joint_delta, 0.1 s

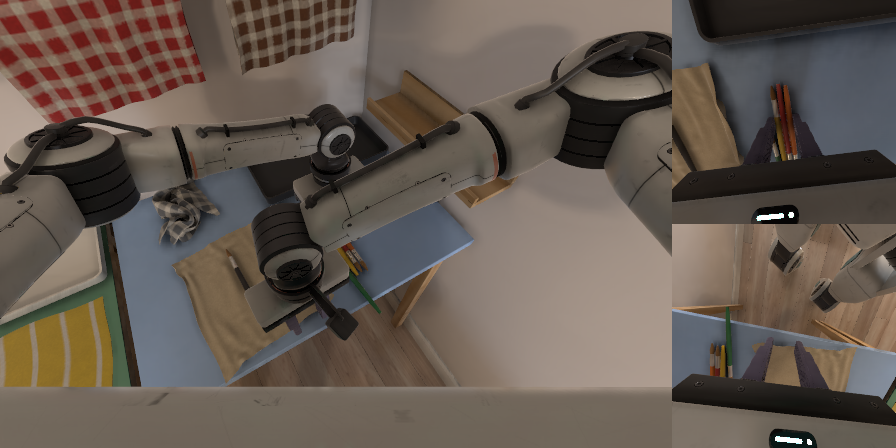R joints 89 0 -112 107 82 -70 75, 293 47 58, 0 -1 -100, -54 84 -1, 40. L joints 74 7 -95 66 78 -78 -87, 505 10 21, 0 0 -100, 52 -85 0, 34. Torso joints 373. Base. Head 0 56. Camera 141 0 570, 56 0 -83, 0 -100 0

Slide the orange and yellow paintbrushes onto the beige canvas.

L507503505508504492503495 B500500500
